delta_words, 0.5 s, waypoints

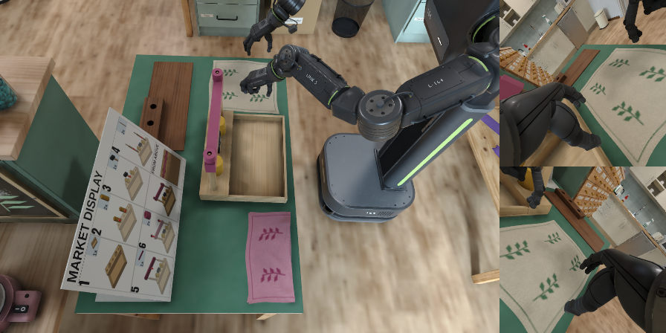R 64 789 899, 0 100 0, -98 0 -18, 61, tips 13 2 105, 20 76 106, 5 76 105, -8 34 55, -18 33 50. L 56 788 703, 0 100 0, 97 0 -23, 62, tips 13 -2 104, 20 -76 105, 5 -76 105, -8 -33 55, -18 -32 50. Base. Camera 1644, 4 88 47, 100 -4 0

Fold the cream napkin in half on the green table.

R near 1 tipaway 0 open 1t500500500m500500500r500500500l500500500 L near 1 tipaway 0t500500500i500500500r500500500l500499499 B500482500
